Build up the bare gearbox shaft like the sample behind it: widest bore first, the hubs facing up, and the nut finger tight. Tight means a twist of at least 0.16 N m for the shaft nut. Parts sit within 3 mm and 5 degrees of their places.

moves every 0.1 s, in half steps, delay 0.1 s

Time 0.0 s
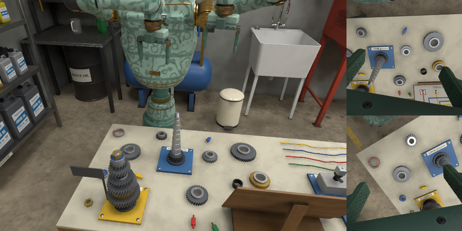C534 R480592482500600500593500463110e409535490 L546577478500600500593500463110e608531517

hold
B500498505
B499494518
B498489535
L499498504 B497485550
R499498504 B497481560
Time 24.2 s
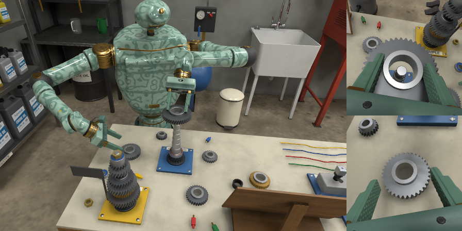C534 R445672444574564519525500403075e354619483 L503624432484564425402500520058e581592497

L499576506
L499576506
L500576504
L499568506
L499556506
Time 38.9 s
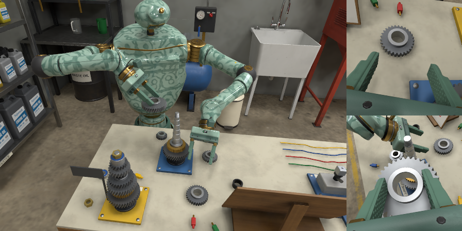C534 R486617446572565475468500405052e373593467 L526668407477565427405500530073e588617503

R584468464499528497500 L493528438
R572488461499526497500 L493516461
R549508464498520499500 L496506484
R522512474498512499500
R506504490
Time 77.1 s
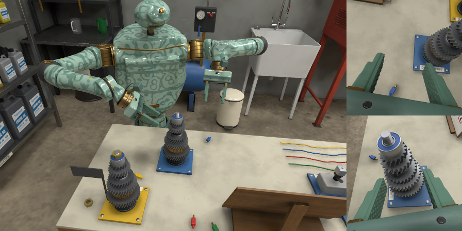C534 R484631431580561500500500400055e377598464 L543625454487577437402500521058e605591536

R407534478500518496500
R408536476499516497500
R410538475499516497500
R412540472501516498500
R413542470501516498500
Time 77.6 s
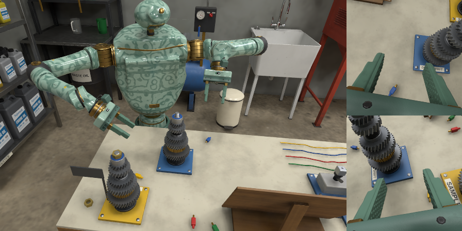C534 R459640424581557486484500401055e359605476 L543625454487577437402500521058e605591536

R414544468499516497500
R415546466498516496500
R417548463499516497500
R422550459499516497500
R427552455498518496500
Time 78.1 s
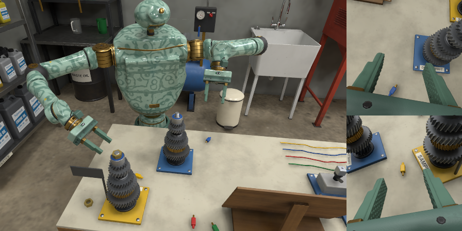C534 R436653415580555474469500405055e350611486 L543625454487577437402500521058e605591536

R430554450498520496500
R437554442498520496500e509520493
R451554434498522496500
R463554425498524496500
R480548428498522496500
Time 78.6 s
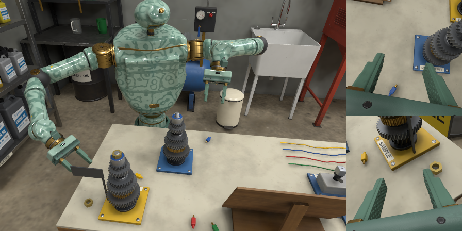C534 R419667399576551459453500412055e351618486 L543625454487577437402500521058e605591536

R499536439497518498500
R507520460498512499500
R506508482
hold
hold
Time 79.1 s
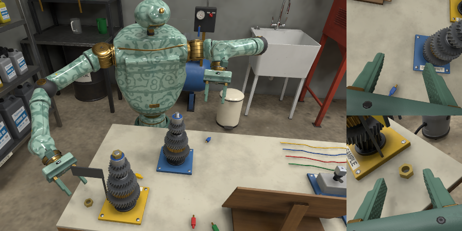C534 R417676386571549449441500419055e359625479 L543625454487577437402500521058e605591536

hold
hold
hold
R502496501
hold
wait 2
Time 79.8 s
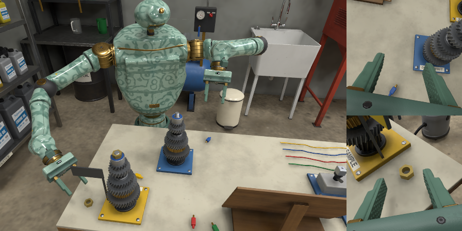C534 R417675386571549449441500419055e359625479 L543625454487577437402500521058e605591536

R524516484
R543532470
R546540469
R535536476
R521526487
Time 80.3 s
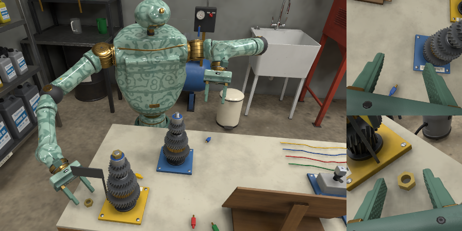C534 R425682380571549449442501419055e367629474 L543625454487577437402500521058e605591536

R509514493499500502500
R502506497
hold
hold
R501498503500500500460
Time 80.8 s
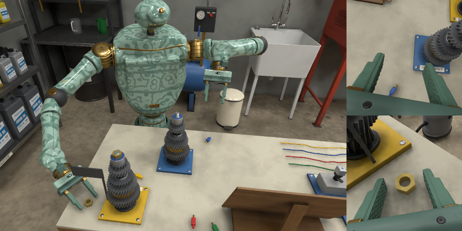C534 R427685378571549449442500419055e372632472 L543625454487577437402500521058e605591536

R501498503500500500460
R500498500500500500463
hold
R496498502
R485494514498496499500
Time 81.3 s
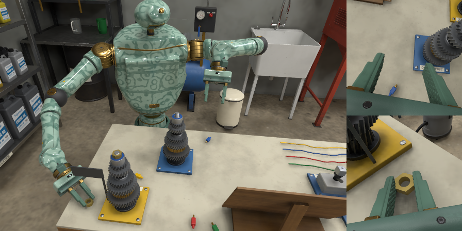C534 R427685378571549449442500419026e372632472 L543625454487577437402500521058e605591536

R469484528500492500500
R457468549500486500500
R455450569501480498500
R476434576501476498500
R505422575500474500500
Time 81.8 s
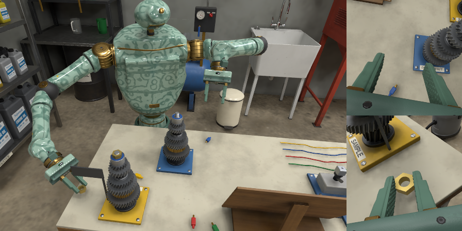C534 R418677390576549457451500413026e361627479 L543625454487577437402500521058e605591536

R533418566500474500500
R550418557501476498500
R563422551501478498500e490462501
R570424546501480498500
R578428541501482498500
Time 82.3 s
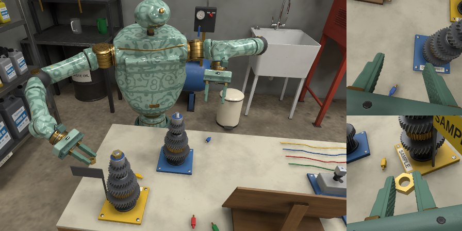C534 R429656407583549474471499404026e352616484 L543625454487577437402500521058e605591536

R582430539500482500500
R584432538500482500500
R585436534500484500500
R587438533501484498500
R588440531501484498500
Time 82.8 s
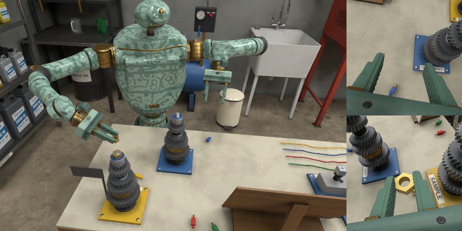C534 R451639417586549488486500401026e356610479 L543625454487577437402500521058e605592535

R589442529500484500500
R591446530500482500500e552470459
R592450533498482499500
R595452532498482499500
R595458535501480498500
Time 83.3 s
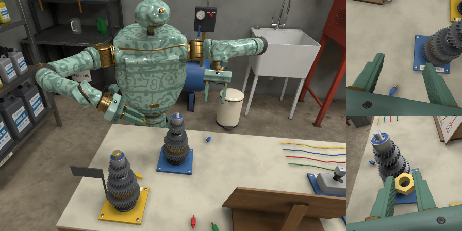C534 R476624425587549502503500400026e369603468 L543625454487577437402500521058e605591536

R593466536501476498500
R573478534498478499500
R551492528500482500500
R525498517
hold
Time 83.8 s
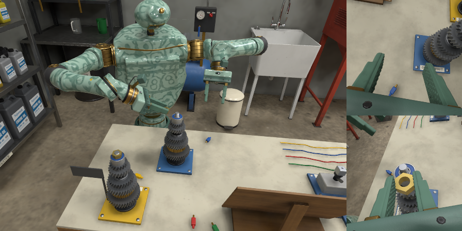C534 R496619433585549519522500402026e386600459 L543625454487577437402500521058e605591535

R499498502498500499500
hold
R503500502
R524500507
R545502510
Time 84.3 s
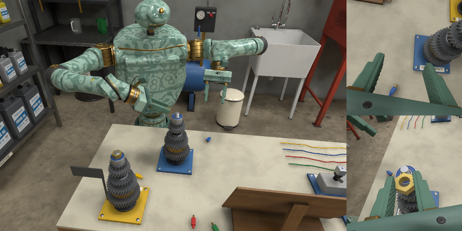C534 R497619434585549519522500402026e387601459 L543625454487577437402500521058e605591536

R550502513
R540502512
R520504505
R506508501
R499514502e497502501
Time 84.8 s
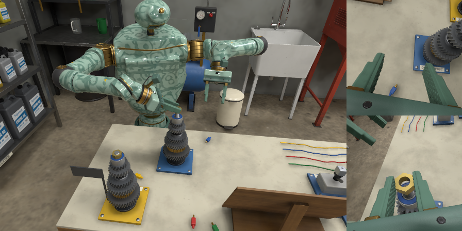C534 R506620436585549519522500402026e395601457 L543625454487577437402500521058e605591536

R499516502
R499516502
R499522502
R499524502
hold
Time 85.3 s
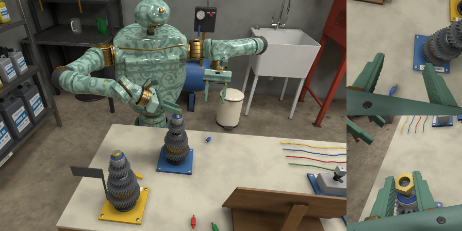C534 R506621436586547518521499402026e395602457 L543625454487577437402500521058e605591536

hold
R500512500
R500500500
R499496502
R497496501
hold
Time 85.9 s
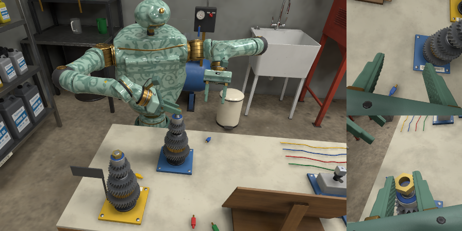C534 R506621436585549519521500402026e395601457 L543625454487577437402500521058e605591536

hold
R500498500
hold
R499498502
R499502502
R499506502
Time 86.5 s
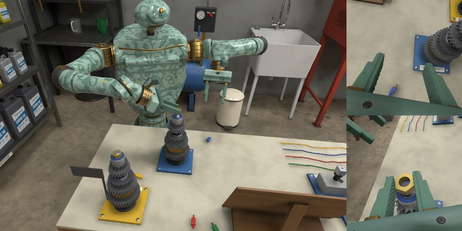C534 R506621436585549519522500402026e395601457 L543625454487577437402500521058e605591536

R499510502
R499510502
R500510500
R500508500
hold
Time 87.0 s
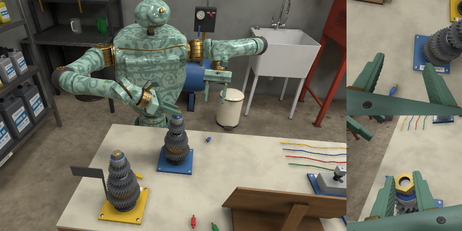C534 R506623435585549519521500402026e395602457 L543625454487577437402500521058e605591536

R500502500
hold
hold
R502502501500500500519
hold
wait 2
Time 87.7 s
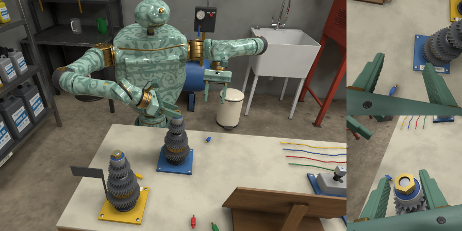C534 R506624436585549519522500402045e395602457 L543625454487577437402500521058e605591536

R499498502498500503500
R499496502497500512500
R502490501497500521500
R503488502494500529500
R501484503484494530503
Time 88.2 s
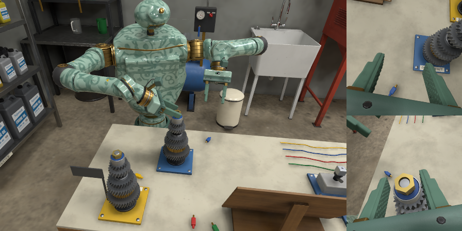C534 R506623435581556518522500402045e397597457 L543625454487577437402500521058e605591536

R500482500473482530500
R500482500467472529500
R501484503467468529500
R499484502467468529500
R499484502469466528500
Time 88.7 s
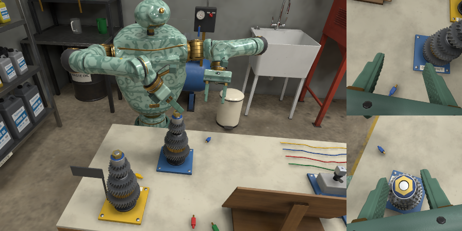C534 R506619436559579514541486410048e409582458 L543625454487577437402500521058e605591536

R499486502471464529500
R497488501476462530500
R497490501477460531500
R497494501479460532500
R496498502482460531500
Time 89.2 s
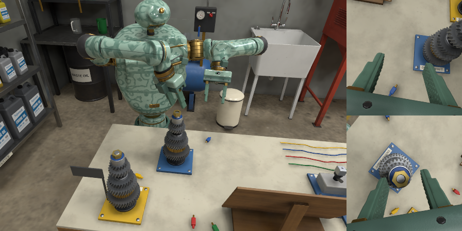C534 R506616435531595507573481435048e425571464 L543625454487577437402500521058e605591536

R496502502483458532500
R496506500487462530500
R497506501492470525500
R497504501495480516500
hold
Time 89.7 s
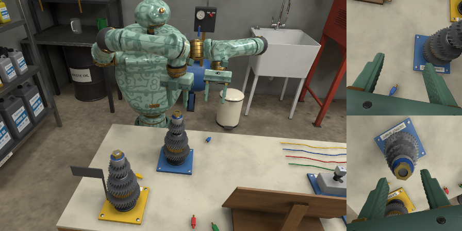C534 R505617435503600501594497467048e441568471 L543625454487577437402500521058e605591536

R499500502
hold
hold
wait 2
R497500501
hold
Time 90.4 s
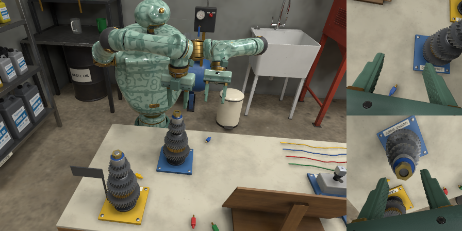C534 R505618435501600500595499470048e442568471 L543625454487577437402500521058e605591536

hold
hold
R500522500499500502500
R500542500
R498542499
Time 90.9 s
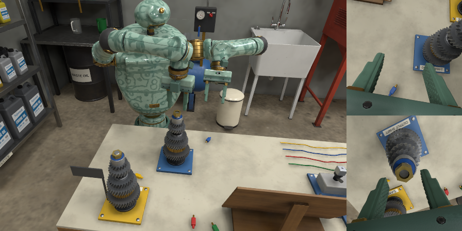C534 R505621435500600500595500470048e442568471 L543625454487577437402500521058e605591536

R498530499
R499514502
hold
hold
R500498500500500500460
